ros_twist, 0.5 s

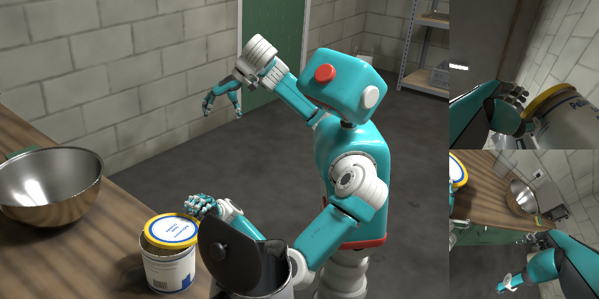R 337 -22 1145, 1 0 -100, 100 -4 1, 63, tips 10 -8 81, 14 69 82, 3 70 83, -8 70 80, -19 69 68. L 410 189 1012, 52 85 5, 3 4 -100, 30, tips 10 -10 82, 14 -52 83, 3 -49 82, -9 -48 80, -19 -48 73. Camera 330 919 1585, 0 -87 -49, -100 0 -1

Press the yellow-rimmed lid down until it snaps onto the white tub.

right_twist: {linear: {x: 0.000, y: 0.000, z: 0.000}, angular: {x: 0.00, y: 0.00, z: 0.00}}
right_gripper: {position: 0.063}
right_thumb: {thumb_x: 0.000, thumb_y: 0.000, thumb_z: 0.000}
right_index: {index_x: 0.000, index_y: 0.000, index_z: 0.000}
right_middle: {middle_x: 0.000, middle_y: 0.000, middle_z: 0.000}
right_ring: {ring_x: 0.000, ring_y: 0.000, ring_z: 0.000}
right_little: {little_x: 0.000, little_y: 0.000, little_z: 0.000}
left_twist: {linear: {x: -0.001, y: -0.002, z: -0.009}, angular: {x: -0.10, y: 0.08, z: 0.00}}
left_gripper: {position: 0.031}
left_thumb: {thumb_x: 0.000, thumb_y: 0.000, thumb_z: 0.000}
left_index: {index_x: 0.000, index_y: 0.006, index_z: -0.002}
left_middle: {middle_x: 0.000, middle_y: 0.000, middle_z: 0.000}
left_ring: {ring_x: 0.001, ring_y: -0.004, ring_z: -0.001}
left_little: {little_x: 0.002, little_y: -0.004, little_z: -0.001}
